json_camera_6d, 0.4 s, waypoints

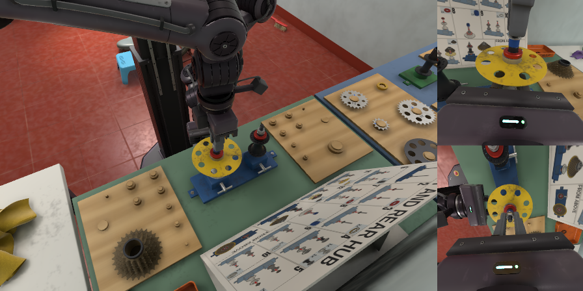R -4 -8 592, 0 60 80, 37 74 -56, 16. L -5 43 664, 24 88 -41, -97 19 -15, 24. Base. Camera 653, 0 -61 -80
{"right": {"position": [-0.004, -0.008, 0.592], "rotation": [0.931, -0.294, 0.219, 0.366, 0.741, -0.563], "gripper": 0.016}, "left": {"position": [-0.005, 0.043, 0.664], "rotation": [0.057, -0.431, -0.901, -0.969, 0.194, -0.154], "gripper": 0.024}, "base": [0.000, 0.000, 0.000]}

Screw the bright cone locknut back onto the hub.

{"right": {"position": [-0.005, -0.008, 0.592], "rotation": [0.883, 0.374, -0.283, -0.469, 0.702, -0.536], "gripper": 0.000}, "left": {"position": [-0.005, 0.043, 0.664], "rotation": [0.057, -0.431, -0.901, -0.969, 0.194, -0.154], "gripper": 0.000}, "base": [0.000, 0.000, 0.000]}
